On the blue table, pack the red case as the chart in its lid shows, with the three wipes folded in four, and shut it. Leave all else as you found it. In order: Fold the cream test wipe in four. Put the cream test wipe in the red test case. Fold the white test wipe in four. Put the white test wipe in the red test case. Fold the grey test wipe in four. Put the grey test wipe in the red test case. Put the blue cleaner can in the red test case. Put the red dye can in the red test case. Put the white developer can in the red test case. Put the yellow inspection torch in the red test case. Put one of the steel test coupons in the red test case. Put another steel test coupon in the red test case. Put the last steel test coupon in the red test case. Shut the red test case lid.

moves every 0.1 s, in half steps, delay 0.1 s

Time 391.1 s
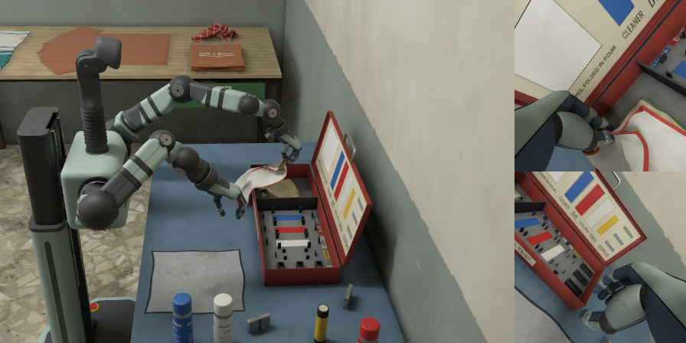C531 R489730580509600501599491508027t513520604i517559605m503559605r489559602e415699535 L533754686485599499402485492000t508469605i516461604m503458608r489462602e445695699

L517500503500500491500
L508500503
hold
hold
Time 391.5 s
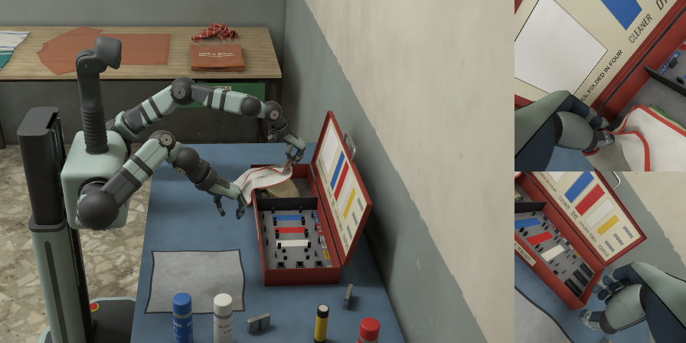C531 R489730580509600501599491508027t513520604i517559605m503559605r489559602e415699535 L537755686490599500401490492000t508469605i516461604m503458608r489462602e446696698

hold
hold
hold
L497498503
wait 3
Rt503502500i501503501m500501500
Rt523511498i501516501m500510502r500504501
Rt540529488i503540493m500536501r499516502
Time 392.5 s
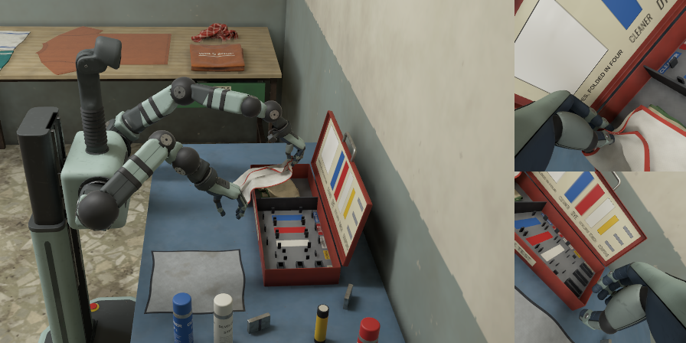C531 R489730580509600501599491508027t514521605i518561606m503559605r489559602e415699535 L537754686490599500401490492000t508469605i516461604m503458608r489462602e446696699

Rt540544474i504550482m500554492r498541495
Rt520552464i504542479m500553482r497552484
Rt498544466i502524483m501533483r497544479
Rt489528478i501510491
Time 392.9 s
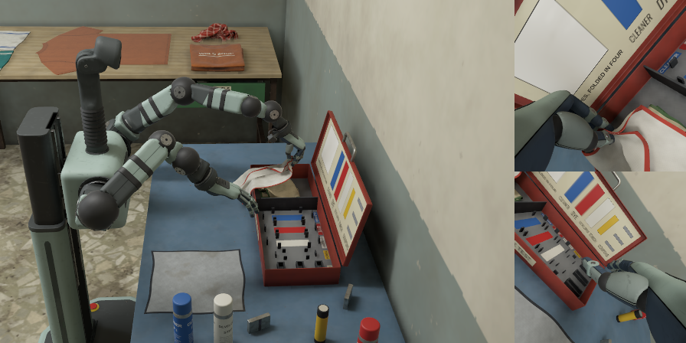C531 R489730580509600501599491508034t560568577i522613589m503616597r487605596e415699535 L537754686490599500401490492000t508469605i516461604m503458608r489462602e446696699

Rt494510492i499501499m500503498r499508493
Rt496496503i495482514m499482511r500495504
Rt494482511i491454524m499443512r502462517
Rt485471511i494432518m501419485r505426502
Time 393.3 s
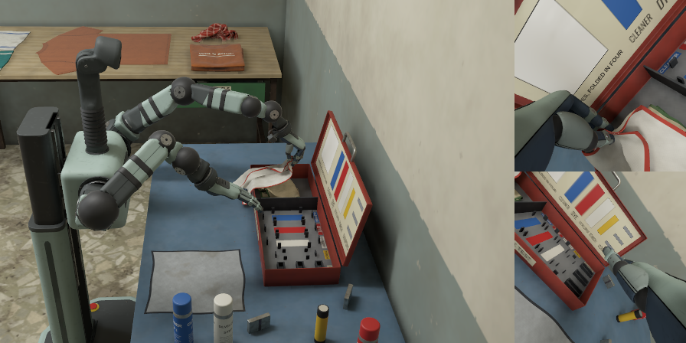C531 R489730580509600501599491508016t550583566i519609592m503614598r485616588e415699535 L537754686490599500401490492000t508469605i516461604m503458608r489462602e446696699

Rt475463503i497441507m502434462r506425471
Rt476467495i500465499m502467460r504452455
Rt483478495
Rt491491497i500497499
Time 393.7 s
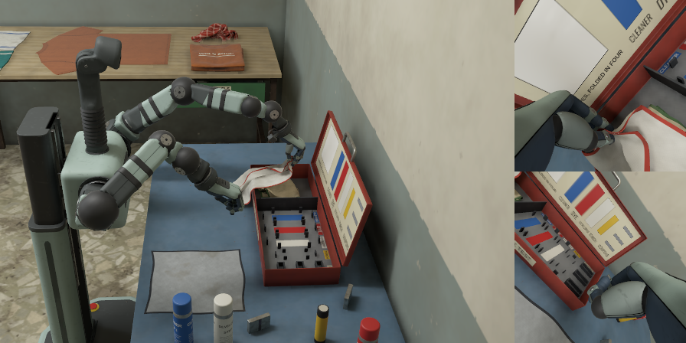C531 R489730580509600501599491508000t526545571i514542605m505537567r491535563e415699535 L537754686490599500401490492000t508469605i516461604m503458608r489462602e446696699

Rt496496499m500500498
R496498511t499498499i500498499
R495500527500498500500t499499499i500499500
R494502540499496498500t498498499i500499500
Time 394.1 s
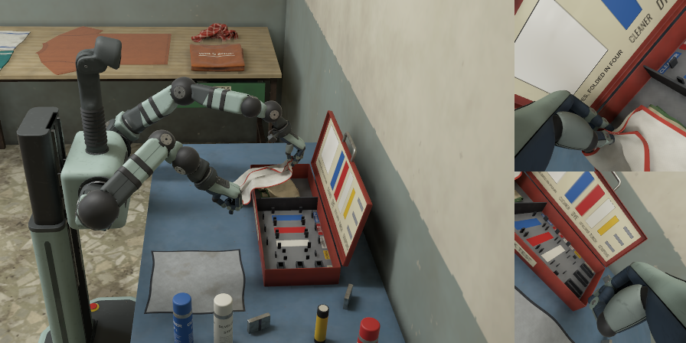C531 R489730581509600502599491508000t520538569i514541605m505537563r492534556e415699535 L537754686490599500401490492000t508469605i516461604m503458608r489462602e446696699

R495504546499496498500t498499499i500498500
R496504548501496497500i500499500
R496504548501496497500
R495506551501496497500
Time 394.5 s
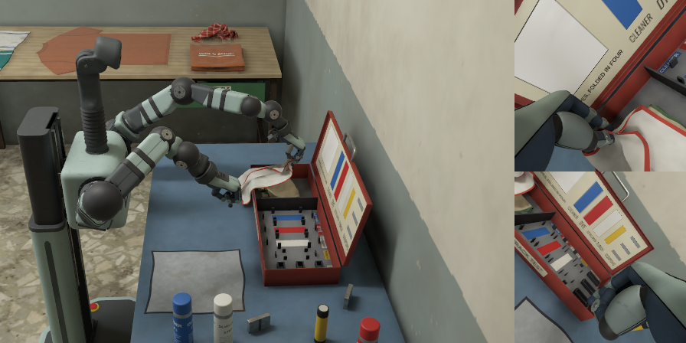C531 R488731591510599502599490511000t518537568i514540605m505537563r492534556e417696538 L537755687490599500401490492000t508469605i516461604m503458608r489462602e446696699

R495506555501494497500
R496506559
R498506558499496498500
R497506561499494498500
